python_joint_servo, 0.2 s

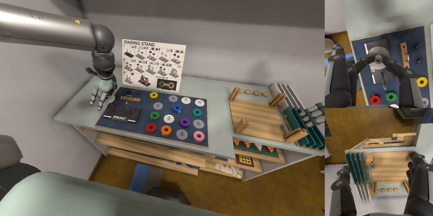R joints -20 129 12 96 -73 35 23, 472 -504 240, 0 0 -100, 0 100 0, 126, tips 0 -75 145, 23 74 147, 0 74 147, -23 74 147. L joints 131 43 -137 111 -78 6 -49, 518 378 155, 10 33 -94, 96 -28 0, 12, tips 0 15 145, 23 -84 143, 0 -15 146, -23 -82 144. Torso joints 674. Base. Head 12 50. Camera 130 15 596, 63 13 -77, 20 -98 0
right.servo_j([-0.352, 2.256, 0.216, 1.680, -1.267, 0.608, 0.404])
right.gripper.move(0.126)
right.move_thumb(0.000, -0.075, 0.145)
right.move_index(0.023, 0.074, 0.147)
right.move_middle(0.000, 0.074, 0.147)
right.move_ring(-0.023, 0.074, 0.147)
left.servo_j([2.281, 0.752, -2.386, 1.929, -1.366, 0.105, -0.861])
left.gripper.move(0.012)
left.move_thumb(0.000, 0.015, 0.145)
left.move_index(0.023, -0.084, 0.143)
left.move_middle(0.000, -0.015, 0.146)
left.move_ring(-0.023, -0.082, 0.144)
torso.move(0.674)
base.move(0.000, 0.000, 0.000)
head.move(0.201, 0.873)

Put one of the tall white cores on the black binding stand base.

left.servo_j([2.260, 0.753, -2.389, 1.929, -1.354, 0.087, -0.854])
left.gripper.move(0.000)
left.move_thumb(0.000, 0.005, 0.141)
left.move_index(0.023, -0.089, 0.140)
left.move_middle(0.000, 0.000, 0.139)
left.move_ring(-0.023, -0.081, 0.144)
head.move(0.199, 0.873)
